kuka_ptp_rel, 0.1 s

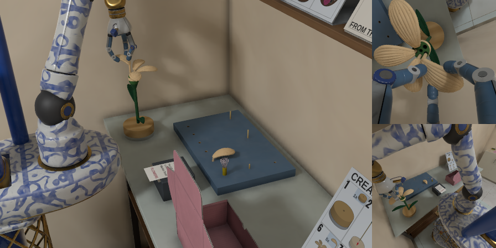R joints -34 25 28 87 -16 74 -61, 347 373 313, 3 -8 -100, -59 80 -8, 31, tips 0 -21 145, 23 11 146, -22 10 146. Torso joints 584. Base. Camera 23 -1288 958, 27 83 -49, 94 -34 -4

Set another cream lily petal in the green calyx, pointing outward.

PTP_REL {A1 -0.19, A2 0.45, A3 -0.09, A4 0.04, A5 -0.18, A6 -0.27, A7 0.32}
GRIP(16.1)
